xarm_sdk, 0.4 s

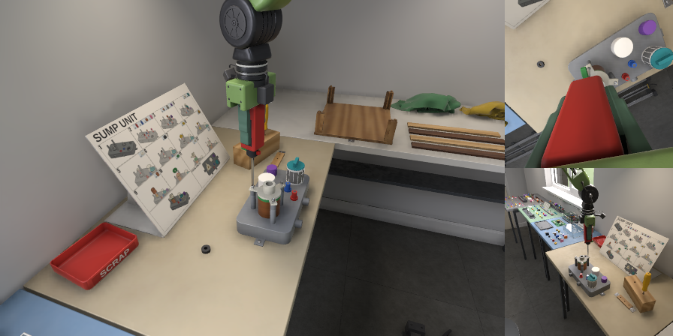R 788 29 244, 0 0 -100, 8 -100 0, 41. Camera 387 480 546, 56 -63 -53, -75 -66 -2
arm.set_servo_cartesian([787.8, 29.2, 244.5, -179.8, -0.3, 4.5])
arm.set_gripper_position(338)

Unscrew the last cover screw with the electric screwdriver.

arm.set_servo_cartesian([787.6, 29.1, 237.2, -179.9, -0.1, 4.5])
arm.set_gripper_position(260)
